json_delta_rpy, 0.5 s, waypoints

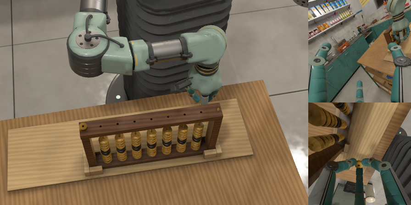R 448 -59 951, 3 2 -100, -94 35 -3, 14, tips 0 -17 145, 12 7 145, -13 7 145. L 463 328 1140, 67 -74 -7, -74 -67 -4, 142, tips 0 82 147, 71 -41 147, -71 -41 147. Camera 1042 -401 2013, -50 17 -85, 31 95 0

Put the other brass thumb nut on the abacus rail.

{"right": {"position": {"x": 6.8, "y": 1.0, "z": 104.7}, "rotation": {"roll": -0.1, "pitch": 0.0, "yaw": 37.0}, "grip": 0.00, "thumb": {"thumb_x": 0.0, "thumb_y": 6.8, "thumb_z": -3.0}, "index": {"index_x": -8.6, "index_y": -4.2, "index_z": -4.2}, "middle": {"middle_x": 9.2, "middle_y": -4.5, "middle_z": -4.2}}, "left": {"position": {"x": 0.1, "y": 0.0, "z": 0.0}, "rotation": {"roll": 0.1, "pitch": 0.0, "yaw": 0.0}}}
